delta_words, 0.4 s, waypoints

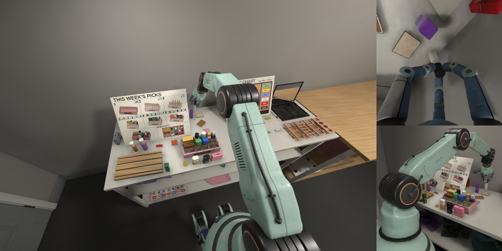R 51 600 724, -20 91 35, -45 -41 80, 18, tips 0 -17 146, 14 8 146, -16 9 146. Base. Camera 693, 0 77 64, 100 0 0

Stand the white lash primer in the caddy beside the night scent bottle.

R right 26 up 83 tipaway 0 close 14t500508497i490495495m510495495
